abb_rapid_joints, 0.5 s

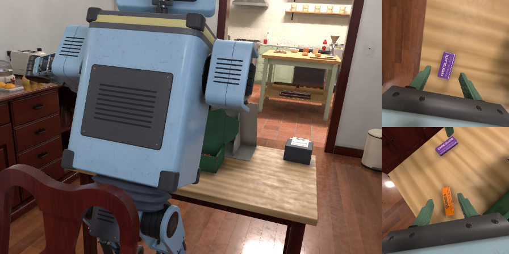R joints 90 -6 -111 106 36 -62 68, 281 186 86, 24 47 -85, 88 -48 -1, 58. L joints 75 72 -81 115 62 -67 46, 417 369 83, 17 0 -99, -4 -100 -1, 68. Torso joints 460. Base. Camera -888 -442 619, 90 31 -32, 34 -94 5
T_ROB_R: MoveAbsJ [90.2,-6.5,-111.4,106.1,35.6,-62.5,67.8], vmax, fine, tool0;
T_ROB_R: g_MoveTo 58.0;
T_ROB_L: MoveAbsJ [75.1,71.5,-80.7,115.1,62.0,-66.6,46.3], vmax, fine, tool0;
T_ROB_L: g_MoveTo 68.4;
Set_torso [459.8];
Set_base [0.0,0.0,0.0];

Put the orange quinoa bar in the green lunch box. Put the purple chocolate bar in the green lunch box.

T_ROB_R: MoveAbsJ [88.3,-7.5,-113.8,102.6,33.4,-60.6,68.9], vmax, fine, tool0;
T_ROB_L: MoveAbsJ [73.4,69.5,-81.8,112.4,60.1,-64.1,45.4], vmax, fine, tool0;
